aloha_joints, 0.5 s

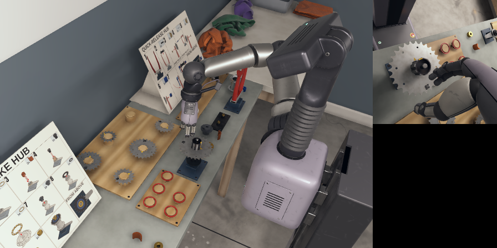R joints 137 64 47 121 -61 -75 -65, 377 -191 989, 14 -37 -92, -32 86 -39, 43, tips 12 12 105, 20 68 106, 5 68 106, -8 34 55. Torso joints 767. Base. Camera 67 703 1816, 26 -71 -66, -90 -42 10
[2.384, 1.115, 0.812, 2.108, -1.068, -1.301, -1.137, 0.53, 0.012, 0.012, 0.105, 0.020, 0.068, 0.106, 0.005, 0.068, 0.106, -0.008, 0.034, 0.055, 0.767, 0.000, 0.000, 0.000]

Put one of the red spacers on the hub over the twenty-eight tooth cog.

[2.175, 0.892, 0.927, 1.985, -0.869, -1.221, -1.456, 0.67, 0.012, 0.006, 0.105, 0.020, 0.073, 0.105, 0.005, 0.073, 0.105, -0.008, 0.034, 0.055, 0.767, 0.000, 0.000, 0.000]
